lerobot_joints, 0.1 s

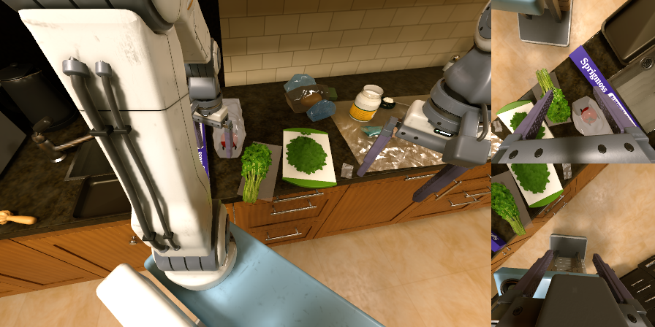R joints -29 -6 113 0 73 29, 532 -43 299, 0 0 -100, 0 -100 0, 80. L joints 35 0 133 0 47 -23, 502 342 173, -1 0 -100, -20 98 0, 80. Torso joints 773. Camera 223 44 599, 52 36 -78, 57 -82 0
{"right_j1.pos": -29.4, "right_j2.pos": -6.1, "right_j3.pos": 113.3, "right_j4.pos": 0.0, "right_j5.pos": 72.8, "right_j6.pos": 29.4, "right_grip.pos": 100, "left_j1.pos": 34.9, "left_j2.pos": 0.3, "left_j3.pos": 133.3, "left_j4.pos": -0.4, "left_j5.pos": 46.6, "left_j6.pos": -23.2, "left_grip.pos": 100, "t1.pos": 773.4}

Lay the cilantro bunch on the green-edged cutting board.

{"right_j1.pos": -29.4, "right_j2.pos": -6.1, "right_j3.pos": 113.3, "right_j4.pos": 0.0, "right_j5.pos": 72.8, "right_j6.pos": 29.4, "right_grip.pos": 100, "left_j1.pos": 24.1, "left_j2.pos": 8.1, "left_j3.pos": 131.6, "left_j4.pos": 0.2, "left_j5.pos": 40.0, "left_j6.pos": -5.8, "left_grip.pos": 100, "t1.pos": 773.4}
